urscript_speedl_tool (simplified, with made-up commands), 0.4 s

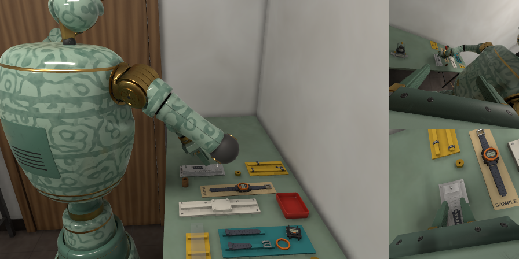R 45 644 1053, 53 84 4, 7 0 -100, 28. L -444 279 1283, 80 30 -51, -39 -39 -84, 110. Base. Camera 1499, 0 43 90, 100 0 0

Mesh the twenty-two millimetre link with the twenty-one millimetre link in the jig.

right: speedl(in_tool([0.196, 0.017, 0.112, -0.02, -0.05, 0.03]), a=5)
right: rq_move(189)
left: speedl(in_tool([0.000, 0.000, 0.000, 0.00, 0.00, 0.00]), a=5)
left: rq_move(0)
set_base([0.000, 0.000, 0.000])
